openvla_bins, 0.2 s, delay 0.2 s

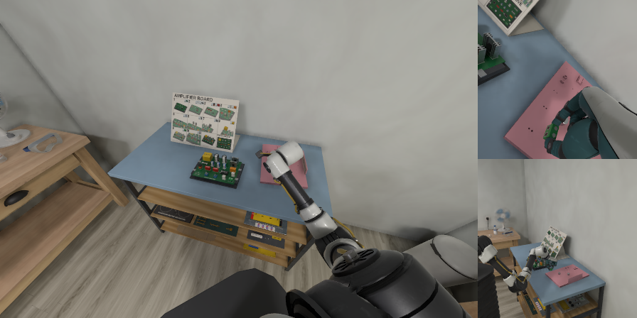R 163 49 766, -1 73 69, 2 -69 73, 8, tips 15 29 124, 16 61 126, 7 44 67, -10 40 59, -21 40 53. Base. Head -26 41. Camera 636, 1 -73 -68

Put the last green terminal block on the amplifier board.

83 126 128 128 97 99 0 128 128 128 128 128 128 128 128 127 128 128 128 128 128 127 128 128 128 128 128
